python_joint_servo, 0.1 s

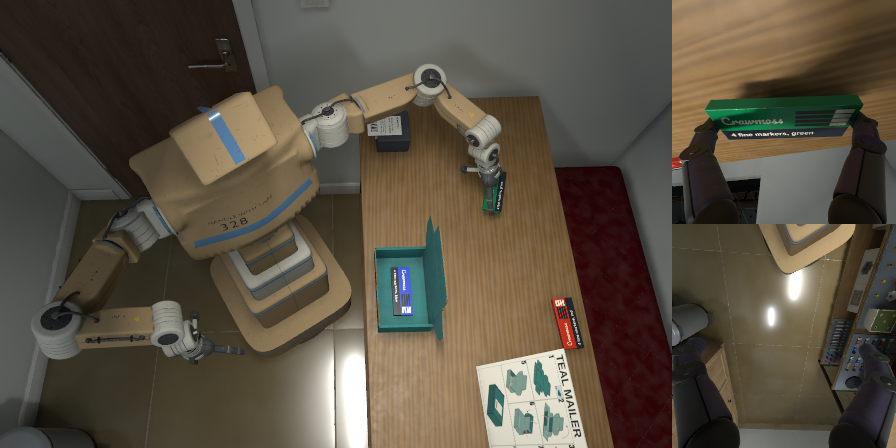R joints 126 45 -120 126 -72 17 108, 325 -293 161, 0 1 -100, 50 87 1, 126, tips 0 -94 133, 0 92 134. L joints 102 90 -115 79 -57 -9 33, 326 706 56, 27 26 -93, -70 72 0, 126, tips 0 81 142, 0 -81 142. Torso joints 465. Base. Camera 694 -81 1501, -35 19 -92, 53 85 -3
right.servo_j([2.200, 0.783, -2.088, 2.204, -1.256, 0.290, 1.878])
right.gripper.move(0.126)
right.move_thumb(0.000, -0.094, 0.133)
right.move_index(0.000, 0.092, 0.134)
left.servo_j([1.784, 1.564, -2.011, 1.375, -0.997, -0.161, 0.570])
left.gripper.move(0.126)
left.move_thumb(0.000, 0.081, 0.142)
left.move_index(0.000, -0.081, 0.142)
torso.move(0.465)
base.move(0.000, 0.000, 0.000)

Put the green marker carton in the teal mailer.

right.move_index(0.000, 0.093, 0.134)
left.servo_j([1.774, 1.533, -2.010, 1.361, -0.988, -0.151, 0.576])
left.move_thumb(0.000, 0.066, 0.147)
left.move_index(0.000, -0.057, 0.150)
base.move(0.000, 0.000, 0.011)
